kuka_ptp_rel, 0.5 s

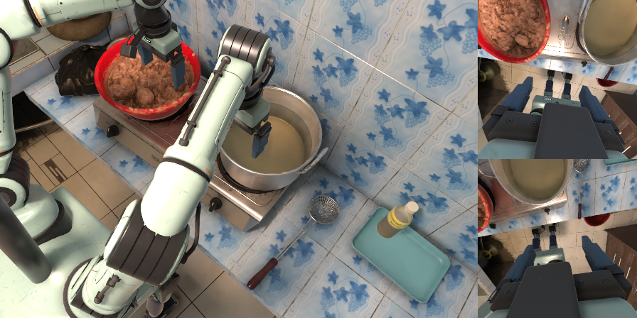R joints -17 2 6 79 -22 99 18, 308 -193 541, 0 0 -100, 0 -100 0, 94. L joints -28 17 5 75 -23 92 31, 356 73 493, 0 0 -100, 0 -100 0, 94. Torso joints 289. Camera -24 -433 1169, 41 28 -87, 64 -76 5

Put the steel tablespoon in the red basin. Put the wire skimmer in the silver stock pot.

R: PTP_REL {A1 2.89, A2 -2.29, A3 -2.62, A4 8.84, A5 0.43, A6 -8.83, A7 -2.22}
R: GRIP(43.8)
L: PTP_REL {A1 0.54, A2 -0.76, A3 -0.40, A4 6.39, A5 -0.76, A6 -6.71, A7 1.85}
L: GRIP(39.6)
